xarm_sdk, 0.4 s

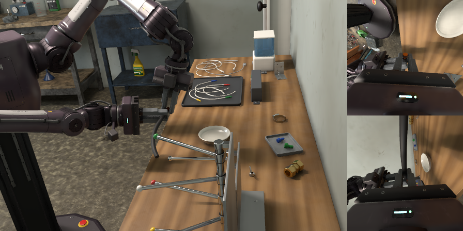R 446 405 136, 50 86 -12, -18 -4 -98, 11. L 433 430 144, -6 -31 -95, 79 57 -24, 14. Camera 1297 -63 612, -77 45 -44, 55 83 -11
right.set_servo_cartesian([446.1, 404.5, 135.7, -97.1, 7.8, -31.5])
right.set_gripper_position(85)
left.set_servo_cartesian([432.6, 429.6, 144.5, -166.0, 12.1, 128.9])
left.set_gripper_position(112)

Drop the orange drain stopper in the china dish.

right.set_servo_cartesian([449.0, 402.1, 135.6, -97.2, 7.8, -32.0])
right.set_gripper_position(0)
left.set_servo_cartesian([430.5, 434.4, 144.5, -165.9, 11.6, 128.9])
left.set_gripper_position(0)
